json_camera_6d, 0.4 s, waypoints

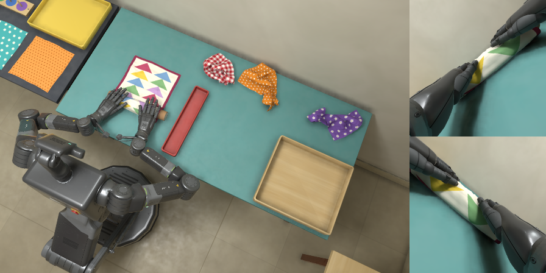R -292 -101 1731, 11 -25 96, 20 -94 -27, 29, tips 56 104 74, 26 144 97, 4 153 102, -18 145 97, -40 123 85. L -448 -152 1750, 30 -16 94, -52 80 30, 29, tips 56 -104 74, 27 -143 97, 4 -153 102, -18 -145 98, -39 -121 87. Base. Camera 1626, 1 -28 -96
{"right": {"position": [-0.292, -0.101, 1.731], "rotation": [-0.973, -0.224, 0.047, 0.203, -0.941, -0.271], "gripper": 0.029, "thumb": [0.056, 0.104, 0.074], "index": [0.026, 0.144, 0.097], "middle": [0.004, 0.153, 0.102], "ring": [-0.018, 0.145, 0.097], "little": [-0.040, 0.123, 0.085]}, "left": {"position": [-0.448, -0.152, 1.750], "rotation": [0.798, 0.581, -0.159, -0.521, 0.798, 0.303], "gripper": 0.029, "thumb": [0.056, -0.104, 0.074], "index": [0.027, -0.143, 0.097], "middle": [0.004, -0.153, 0.102], "ring": [-0.018, -0.145, 0.098], "little": [-0.039, -0.121, 0.087]}, "base": [0.000, 0.000, 0.000]}

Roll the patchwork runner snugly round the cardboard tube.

{"right": {"position": [-0.292, -0.099, 1.734], "rotation": [-0.974, -0.220, 0.055, 0.199, -0.945, -0.262], "gripper": 0.032, "thumb": [0.057, 0.102, 0.077], "index": [0.026, 0.144, 0.097], "middle": [0.004, 0.153, 0.101], "ring": [-0.018, 0.145, 0.097], "little": [-0.040, 0.123, 0.084]}, "left": {"position": [-0.445, -0.159, 1.752], "rotation": [0.798, 0.580, -0.162, -0.520, 0.800, 0.299], "gripper": 0.029, "thumb": [0.056, -0.104, 0.074], "index": [0.027, -0.144, 0.097], "middle": [0.004, -0.153, 0.102], "ring": [-0.018, -0.144, 0.098], "little": [-0.039, -0.122, 0.087]}, "base": [0.000, 0.000, 0.000]}
